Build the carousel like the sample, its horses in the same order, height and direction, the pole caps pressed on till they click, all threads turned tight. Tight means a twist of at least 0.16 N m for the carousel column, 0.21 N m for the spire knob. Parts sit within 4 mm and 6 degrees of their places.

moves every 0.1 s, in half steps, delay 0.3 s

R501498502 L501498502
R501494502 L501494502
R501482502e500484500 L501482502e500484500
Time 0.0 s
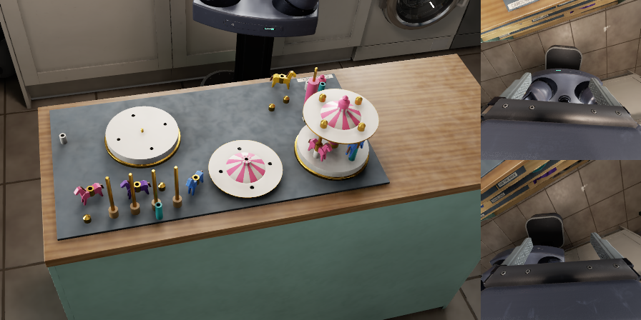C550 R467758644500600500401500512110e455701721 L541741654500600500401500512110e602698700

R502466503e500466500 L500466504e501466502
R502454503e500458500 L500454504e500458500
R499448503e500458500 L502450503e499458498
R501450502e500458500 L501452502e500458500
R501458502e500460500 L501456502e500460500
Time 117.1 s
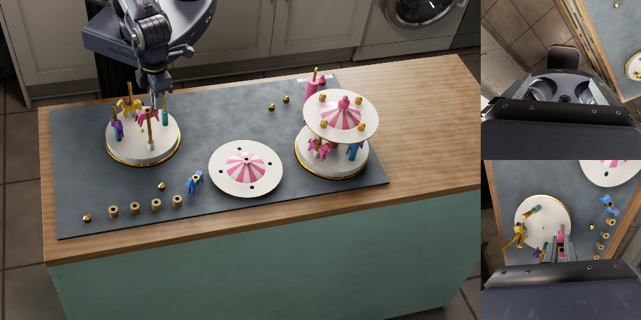C550 R462771520500600500547500412011e425680581 L518717648500600500457500410110e494674721

R499546503
R499550503
R499546503
R499542503e497514476
R499536503
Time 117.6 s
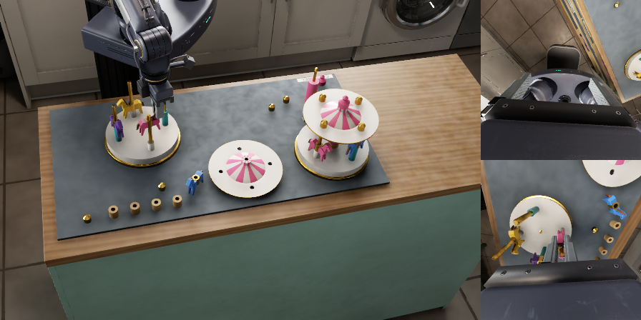C550 R462781520500600501547501412011e426682578 L518717648500600500457500410110e494674721

R497534502
R499530503
R499526503
R499518503498500501515
R499510503
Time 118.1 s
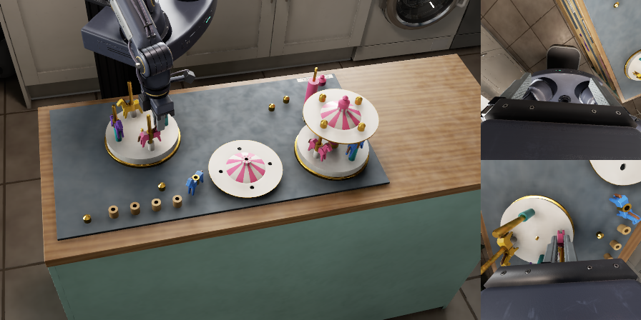C550 R462792520500600501547501411011e426685572 L518717648500600500457500410110e494674721

hold
hold
hold
hold
hold
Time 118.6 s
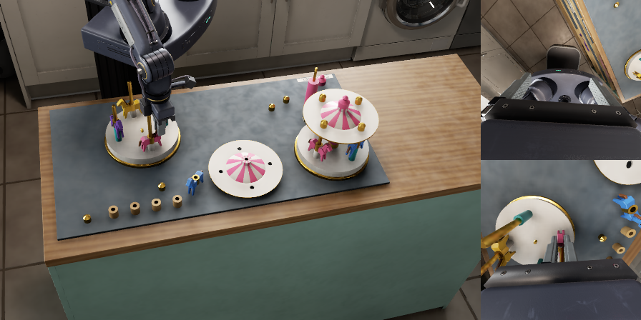C550 R463796520499600500547500411014e427687569 L518717648500600500457500410110e494674721

hold
R499482503
R499466503
R499462503
R501470502500500500504
R518480496500494500500
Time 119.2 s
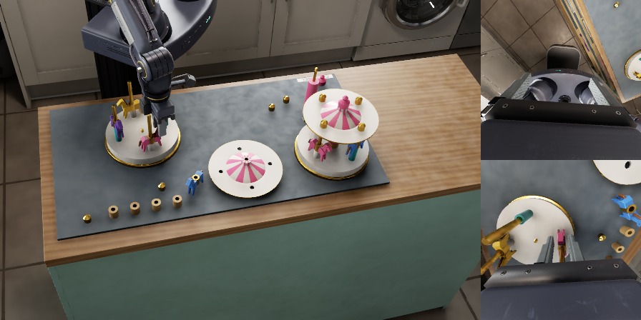C550 R463794520499600500547500412026e427687570 L518717648500600500457500410110e494674721

R541492487500486500500
R567498468500474500500
R584500449499464498500
R577506427499458498500
R564512409500454500500
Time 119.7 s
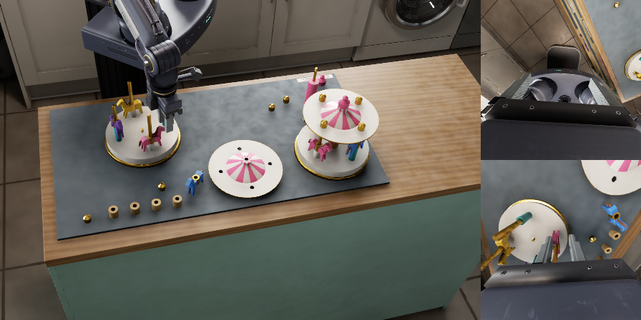C550 R469788518499600500553500415030e428686570 L518717648500600500457500410110e494674721

R537524400500456500500
R513536398499460498500
R498532419499472498500
R493522446497482499500
R493508476497492499500
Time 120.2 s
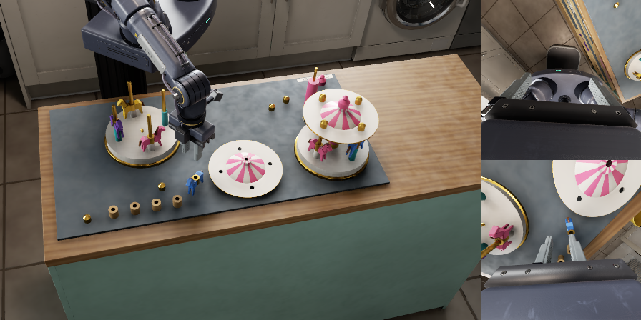C550 R485793494500600501582501443030e438702551 L519717648500600500457500410110e494674721

R495500496
R498498501
hold
hold
R499506503
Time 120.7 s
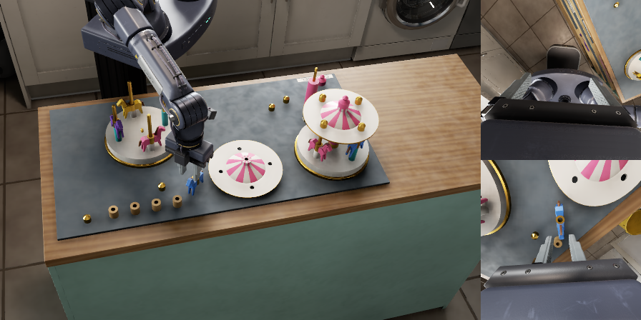C550 R485797484500600500588500453030e440713544 L518717648500600500457500410110e494674721

R499516503
R499526503500502500500
R499532503
R498526501
R499516503
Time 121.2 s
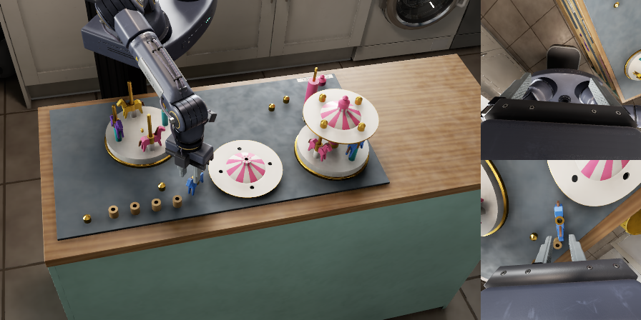C550 R485800484500600500588500452030e441714544 L518717648500600500457500410110e494674721

R499506503
hold
hold
R499496503500500500470
hold
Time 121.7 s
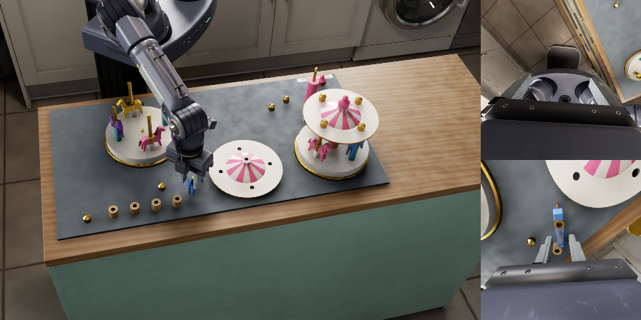C550 R485805484500600500588500452030e441716542 L518717648500600500457500410110e494674721

R499498503
hold
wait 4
R499490503
R499480503
R499462503
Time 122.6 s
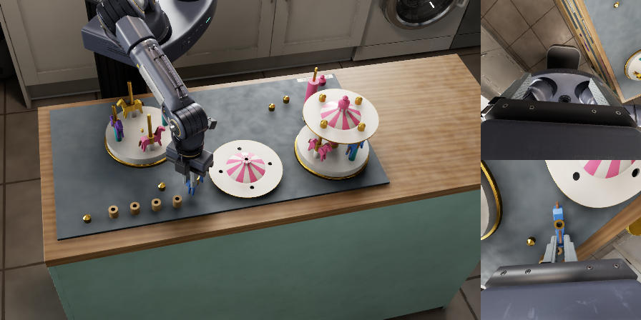C550 R485805484500600500588500452011e441716542 L518717648500600500457500410110e494674721

R499448503
R500438507500502500500e493480511
R501432513500508500500
R502430534500528500500
R505430562500550500500
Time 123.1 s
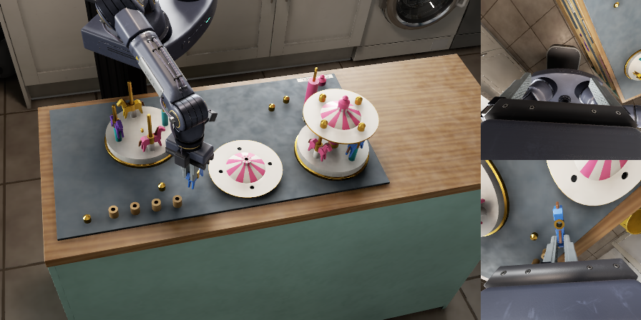C550 R485797484500600500588500452011e441713544 L518717648500600500457500410110e494674721

R501432591500572500500
R497430610500590500500
R487430613500600500500
R477432612502602499500
R466440605503600501500
